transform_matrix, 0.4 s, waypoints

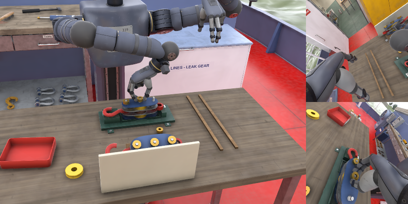R 417 -1 98, 0 0 -100, -34 -94 0, 19, tips 17 29 124, 24 64 125, 6 62 125, -10 42 56, -22 42 51. L 406 274 331, 0 0 -100, -100 0 0, 96, tips 15 12 123, 23 -106 124, 6 -106 125, -10 -40 66, -21 -39 60. Base. Camera 1387 -341 734, -78 32 -54, 35 93 4
right matrix: 0.941 -0.338 -0.002 0.417 -0.338 -0.941 0.000 -0.001 -0.002 0.001 -1.000 0.098; gripper: 0.019; thumb: 0.017 0.029 0.124; index: 0.024 0.064 0.125; middle: 0.006 0.062 0.125; ring: -0.010 0.042 0.056; little: -0.022 0.042 0.051
left matrix: 0.000 -1.000 -0.001 0.406 -1.000 0.000 -0.001 0.274 0.001 0.001 -1.000 0.331; gripper: 0.096; thumb: 0.015 0.012 0.123; index: 0.023 -0.106 0.124; middle: 0.006 -0.106 0.125; ring: -0.010 -0.040 0.066; little: -0.021 -0.039 0.060
base: 0.000 0.000 0.000

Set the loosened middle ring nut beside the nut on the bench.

right matrix: 0.872 0.489 0.002 0.416 0.489 -0.872 0.000 -0.002 0.002 0.001 -1.000 0.098; gripper: 0.004; thumb: 0.013 0.044 0.120; index: 0.022 0.057 0.123; middle: 0.006 0.058 0.123; ring: -0.010 0.043 0.055; little: -0.021 0.041 0.052
left matrix: 0.000 -1.000 0.000 0.405 -1.000 0.000 0.000 0.273 0.000 0.000 -1.000 0.331; ring: -0.010 -0.041 0.066
